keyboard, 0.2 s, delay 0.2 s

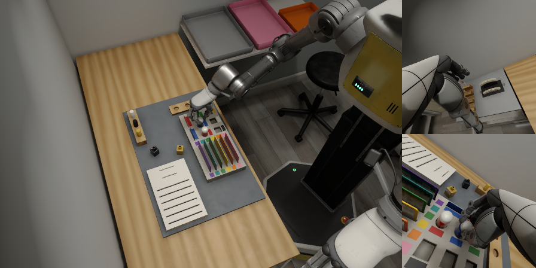R 4 1071 817, -1 100 -4, -94 -2 -34, 13, tips 16 36 133, 33 60 133, 7 69 135, -11 46 61. L 236 599 141, 0 100 0, 81 0 59, 104, tips 9 10 133, 25 -112 135, 7 -113 135, -11 -113 131. Base. Camera 1156, 0 82 57, 100 0 0

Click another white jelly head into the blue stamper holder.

R> s1 x13 thumb 0 -1 1 index -1 -2 -1 L> s1
